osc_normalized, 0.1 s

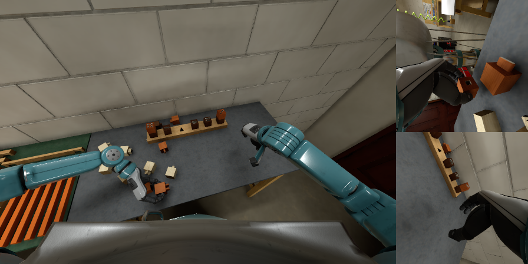R 414 -229 177, 15 -35 -92, 91 41 -1, 59, tips 15 10 124, 21 84 125, 4 84 125. L 252 161 63, 18 -61 -77, 96 28 0, 34, tips 15 -22 124, 22 -71 125, 4 -71 125. Base. Camera 107 0 642, 61 0 -79, 0 -100 0

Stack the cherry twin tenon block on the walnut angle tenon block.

[0.000, 0.000, 0.000, 0.000, 0.000, 0.000, -0.23, 0.000, 0.000, 0.000, 0.000, 0.000, 0.000, 0.000, 0.000, 0.000, 0.052, -0.030, 0.046, 0.021, 0.006, 0.042, 0.59, 0.000, 0.000, 0.000, 0.000, 0.000, 0.000, 0.000, 0.000, 0.000, 0.000, 0.000, 0.000]
